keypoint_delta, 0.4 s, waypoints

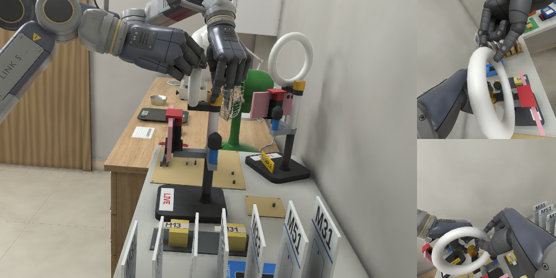R -14 122 703, 60 50 63, 79 -22 -57, 8, tips 15 30 124, 15 61 125, 7 45 63, -10 43 56, -22 42 51. L 32 192 769, -6 100 -2, -39 0 92, 6, tips 2 -32 124, 27 -62 126, 6 -45 69, -10 -42 61, -22 -41 55. Camera 453, 3 35 94, 100 -9 0

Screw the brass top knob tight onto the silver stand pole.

R500500500507498495494502505t501512497i502487495m500500500r500500500l501500500 L500500500499499504502499495t494501500i505499499m500500500r500500500l500500499
